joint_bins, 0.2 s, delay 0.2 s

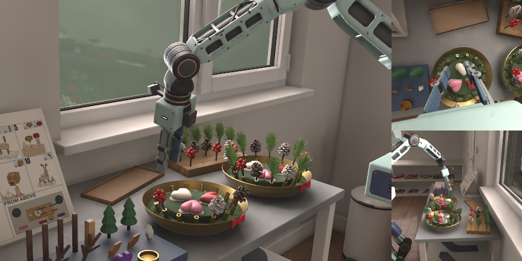R joints -30 48 19 81 -40 55 53, 543 339 163, 27 -17 -95, 20 -95 23, 44. Torso joints 351. Base. Camera -306 1209 596, 63 -72 -28, -74 -67 6

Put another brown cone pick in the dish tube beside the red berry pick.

152 126 132 135 131 113 99 82 128 128 128 128
